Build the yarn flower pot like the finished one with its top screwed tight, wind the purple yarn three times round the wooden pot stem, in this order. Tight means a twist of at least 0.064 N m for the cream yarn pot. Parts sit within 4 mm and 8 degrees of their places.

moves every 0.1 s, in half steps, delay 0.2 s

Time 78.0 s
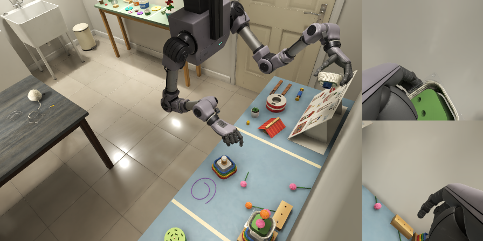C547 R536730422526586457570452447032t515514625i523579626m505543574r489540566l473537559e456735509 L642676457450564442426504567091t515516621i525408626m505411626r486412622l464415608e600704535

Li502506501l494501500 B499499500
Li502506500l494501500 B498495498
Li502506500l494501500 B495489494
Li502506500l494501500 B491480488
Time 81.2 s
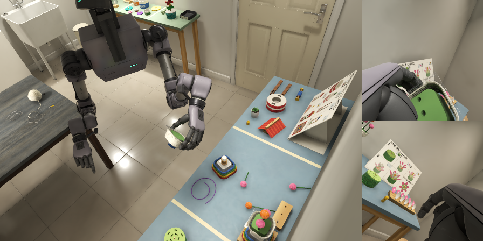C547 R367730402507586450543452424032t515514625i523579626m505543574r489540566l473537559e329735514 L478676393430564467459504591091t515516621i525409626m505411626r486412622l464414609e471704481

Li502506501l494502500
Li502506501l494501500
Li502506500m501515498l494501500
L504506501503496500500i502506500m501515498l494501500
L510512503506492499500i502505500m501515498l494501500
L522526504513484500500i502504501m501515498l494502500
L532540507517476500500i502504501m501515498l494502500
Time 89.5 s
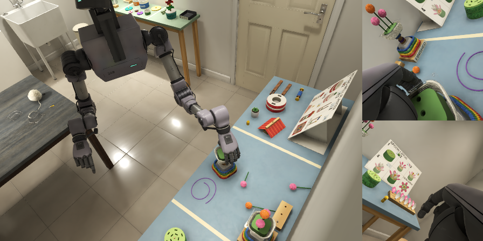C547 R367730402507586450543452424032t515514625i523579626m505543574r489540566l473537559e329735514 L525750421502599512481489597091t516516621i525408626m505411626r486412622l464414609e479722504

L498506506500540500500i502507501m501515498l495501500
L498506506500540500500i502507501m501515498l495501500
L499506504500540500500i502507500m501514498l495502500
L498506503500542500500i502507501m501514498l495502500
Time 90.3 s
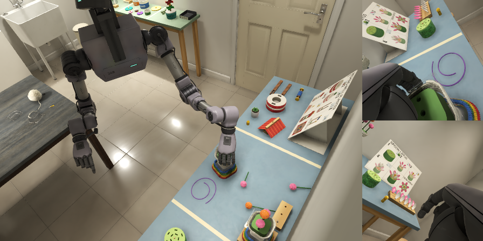C547 R367730402507586450543452424032t515514625i523579626m505543574r489540566l473537559e329735514 L525750422509599509536488592091t516516621i525407626m505411626r486412622l464414608e487717503

L499506504499530502500i502507501m501515498l495502500
L499506504500520500500i502507501m501515498l495502500
Li502507501m501515498l495502500
L500506503500504500500i501507501m501515498l495501500
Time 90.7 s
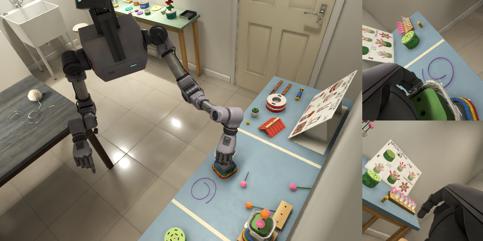C547 R367730402507586450543452424032t515514625i523579626m505543574r489540566l473537559e329735514 L524750422511599507555489583091t516516621i525407626m505411626r486412622l464415608e490714501

Li502507501m501515498l495501500
Li501507501m501515498l495501500
Lt498491501i501506500m501513498r500501500l496501500
Lt499497501i501503501m500506500l498501500
Lt500501500i500499500m500500501r500499500
Lt500501500m500499500l500499500
Li500499500r500499500
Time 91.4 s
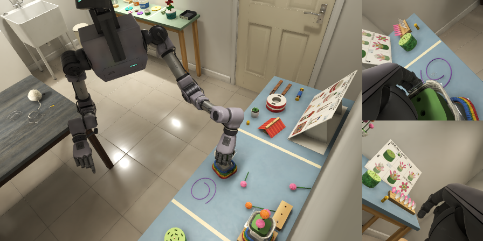C547 R367730402507586450543452424032t515514625i523579626m505543574r489540566l473537559e329735514 L524750422511599506556489582095t516518621i525406626m505410627r485411622l464415608e490714501

Lt500500499m500499499r500499500
Lt500502498i500499500m500498500r500498500l499497500
Lt500506496i500497501m500493500r499493500l498491498
Lt499509496i502484496m500487500r499486500l498490497
Lt499510495i502479491m500482496r499484498l498489496
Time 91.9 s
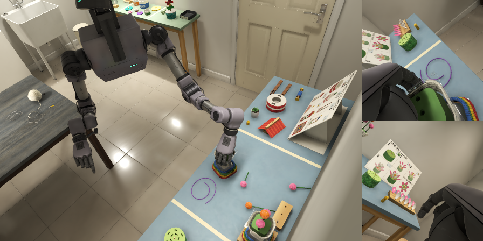C547 R367730402507586450543452424032t515514625i523579626m505543574r489540566l473537559e329735514 L524751422511599506556489582096t516520619i525402626m505407626r485408622l463410608e490714501

Lt500510493i502478487m500480492r498480494l498491495
Lt500511491i502485490m500481489r498482491l497488493
Lt500508492i501492492r498483490l496483487
Lt500506495i501496495m500489492r499491493
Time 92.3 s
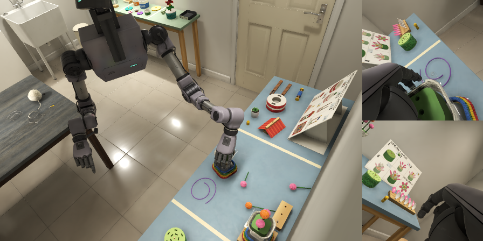C547 R367730402507586450543452424032t515514625i523579626m505543574r489540566l473537559e329735514 L525751422511599507556489582096t515532611i528378615m505384619r483385617l460396602e490714501

Lm500494495r499493494
Ll499496496
Lt500500499r500498498l499496496
Lt500499500l499496496
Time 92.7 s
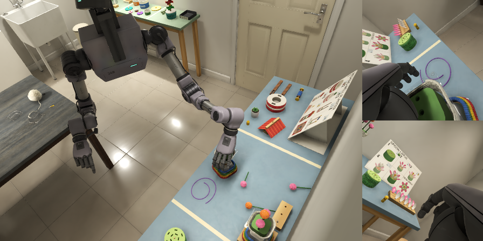C547 R367730402507586450543452424032t515514625i523579626m505543574r489540566l473537559e329735514 L525751422511599506556489582096t515538607i528374610m505373611r482374608l457384592e490714501

hold
Lt500499500
Lt500499501
L500496500499500502500t500498501
L500492500498500506500t500498501
L502486501494500511500
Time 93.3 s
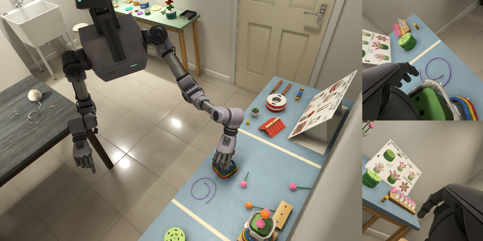C547 R367730402507586450543452424032t515514625i523579626m505543574r489540566l473537559e329735514 L525751422511599506556489582096t515535608i528374610m505373611r482374608l456380588e490714501

L502480501490500513500
L503482502492500511500
L502486501494500508500
L500492500496492505500
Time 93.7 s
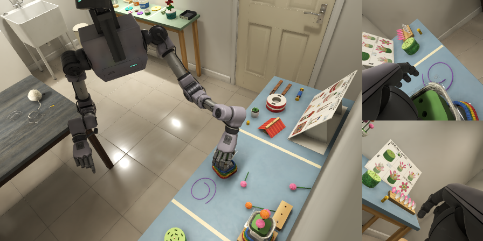C547 R367730402507586450543452424032t515514625i523579626m505543574r489540566l473537559e329735514 L524748422504600502557497582096t516533610i528374610m505373611r482374608l456380588e494714504

L501498498498480503500
L500502500499460502500
L503500500500440500500
L503502500500426500500
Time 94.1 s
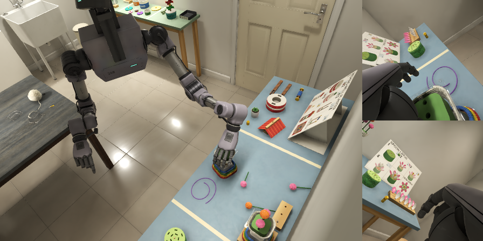C547 R367730402507586450543452424032t515514625i523579626m505543574r489540566l473537559e329735514 L525747422500600500549500587096t516533610i528374610m505373611r482374608l456380588e493716507

L503502500500420500500
L503502500500416500500
L503500500500416500500
L503500500501416498500
